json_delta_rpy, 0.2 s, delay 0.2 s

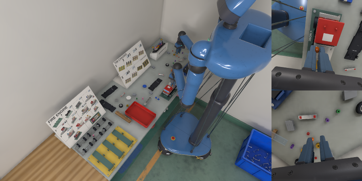R 482 -452 91, 0 1 -100, 46 89 1, 19. L 280 13 123, 0 0 -100, 100 -1 0, 11. Base. Camera -128 1117 1444, 38 -50 -78, -80 -61 0

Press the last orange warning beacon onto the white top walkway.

{"right": {"position": {"x": 2.0, "y": -5.3, "z": -13.3}}, "left": {"grip": 0.00}}
